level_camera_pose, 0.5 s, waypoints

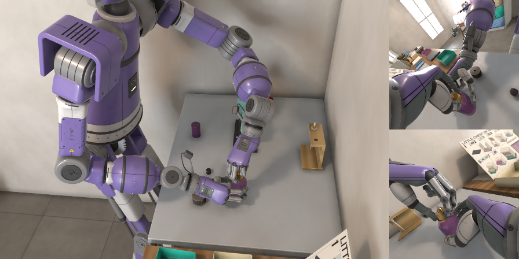R 83 1031 931, 71 47 53, 60 0 -80, 45, tips 16 16 124, 24 76 125, 5 77 126, -10 43 56. L 84 979 935, 1 100 0, 56 -1 83, 20, tips 16 -28 124, 24 -61 125, 6 -65 126, -10 -42 58. Base. Camera 1075, -3 65 76, 100 5 0
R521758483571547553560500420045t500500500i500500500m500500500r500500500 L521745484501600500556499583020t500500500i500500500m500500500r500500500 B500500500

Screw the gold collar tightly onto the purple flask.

R521758483570547553560500420030t502530492i499484496m500486496 L522745484501600500599499485004t500474490i499510496m500515494r500500499
